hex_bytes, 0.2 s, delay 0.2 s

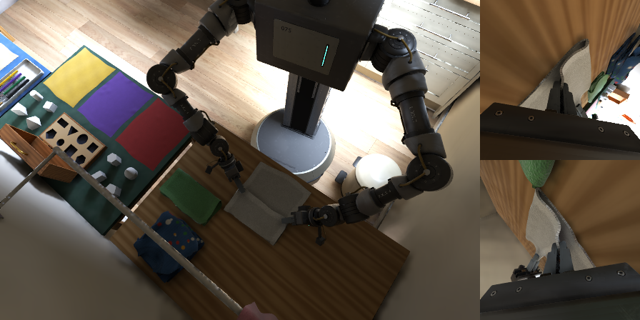R -82 1136 328, 38 66 -65, -18 74 65, 3. L 88 1135 197, -71 71 4, -71 -70 -11, 3. Base. Camera 1949, -7 93 37, 100 8 0

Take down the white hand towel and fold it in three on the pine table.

800800800800800800D15800800800800800800D0F800800800
